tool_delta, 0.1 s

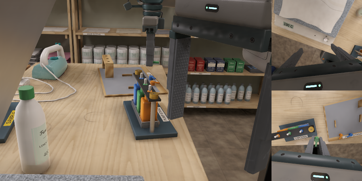R 59 251 940, 1 100 1, 16 -1 99, 21. L 100 168 296, 0 100 0, -51 0 86, 128. Base. Camera 1278, 1 36 93, 100 -3 0

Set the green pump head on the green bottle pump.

R498428490501501479490 L500500501500500500500 B500500500
